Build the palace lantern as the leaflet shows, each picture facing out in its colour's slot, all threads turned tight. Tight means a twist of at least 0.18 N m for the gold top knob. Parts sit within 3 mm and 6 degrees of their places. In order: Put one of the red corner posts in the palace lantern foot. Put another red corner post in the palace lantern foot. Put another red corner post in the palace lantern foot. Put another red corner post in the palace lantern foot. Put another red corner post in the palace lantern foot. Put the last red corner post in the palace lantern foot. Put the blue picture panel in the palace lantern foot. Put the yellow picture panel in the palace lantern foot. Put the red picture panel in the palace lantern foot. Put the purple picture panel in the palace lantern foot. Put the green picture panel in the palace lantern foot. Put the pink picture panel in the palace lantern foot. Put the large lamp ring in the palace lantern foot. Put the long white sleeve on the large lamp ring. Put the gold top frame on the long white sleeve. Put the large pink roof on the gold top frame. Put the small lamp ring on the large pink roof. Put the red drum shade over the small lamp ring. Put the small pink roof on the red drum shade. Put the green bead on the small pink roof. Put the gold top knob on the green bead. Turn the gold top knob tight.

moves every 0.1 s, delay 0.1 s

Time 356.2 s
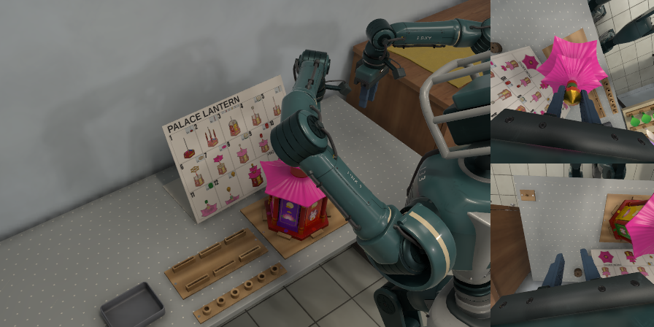C543 R591729558500600501436501423032e666680563 L543724510499600501496501400028e529661436

L500500500500544500500e490511500
L500500500500554500500
L500500500500555500500e490513501
L500500500500555500500
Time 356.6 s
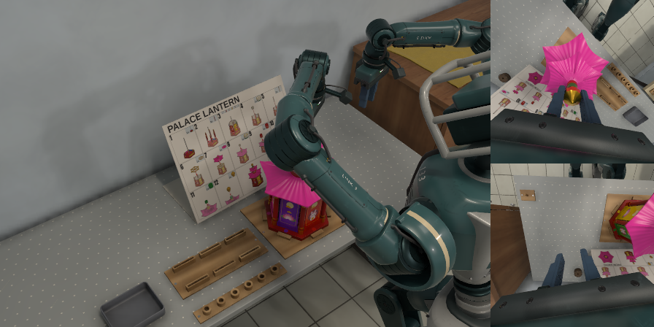C543 R591729558500600501436501423032e666680563 L543724510500600501448501414028e526665436

L500500500500555500500e491513502
L500500500500555500500
L500500500500555500500e493512502
L500500500500555500500
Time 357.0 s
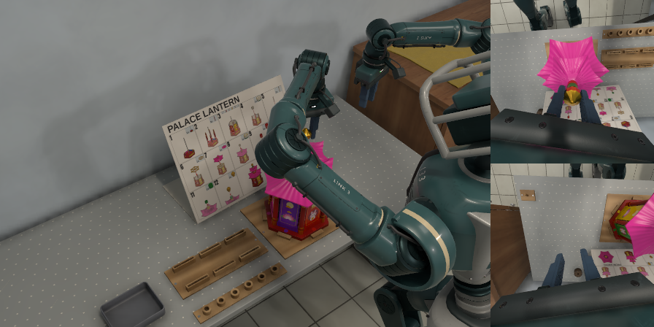C543 R591729558500600501436501423032e666680563 L543724510500600501403501477028e522671437

L500500500500555500500e494511502
L500501500500555500500
L500501500500555500500e494511503
L500501500500555500500
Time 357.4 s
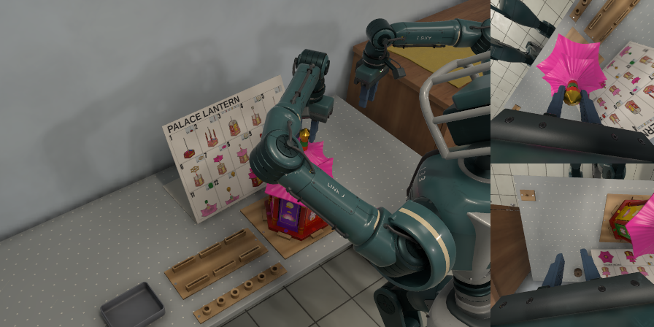C543 R591729558500600501436501423032e666680563 L543724510501600500416501554028e519676438

L500501500500555500500e496510502
L500501500501555500500
L500501500501555500500
L500501500500556500500e497509503
